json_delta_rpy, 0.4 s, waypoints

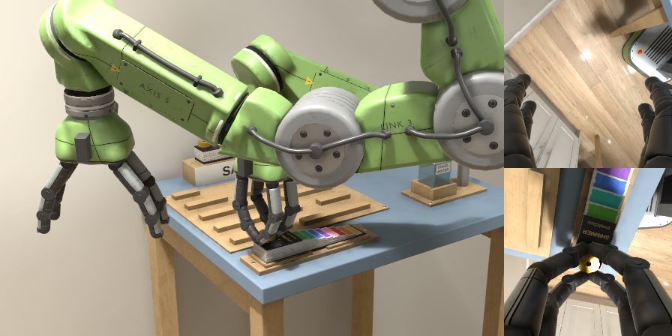R 381 95 896, 0 0 -100, -100 5 0, 0, tips 19 -5 147, 18 7 147, -18 6 148, -18 -6 146. L 442 350 987, 6 -6 -100, -82 -56 -2, 126, tips 18 74 147, 18 -74 147, -18 -74 147, -18 74 147. Base. Camera -285 881 1368, 62 -71 -34, -76 -65 -3

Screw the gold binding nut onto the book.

{"right": {"position": {"x": 0.3, "y": 0.6, "z": -0.2}, "rotation": {"roll": -0.2, "pitch": 0.1, "yaw": -49.0}, "thumb": {"thumb_x": -0.3, "thumb_y": 5.6, "thumb_z": -2.3}, "index": {"index_x": 0.0, "index_y": -7.4, "index_z": -3.1}, "middle": {"middle_x": 0.0, "middle_y": -8.2, "middle_z": -3.7}, "ring": {"ring_x": 0.0, "ring_y": 3.8, "ring_z": -1.4}}, "left": {"position": {"x": 0.2, "y": 0.3, "z": -0.3}, "rotation": {"roll": 0.0, "pitch": 0.1, "yaw": 0.0}}}
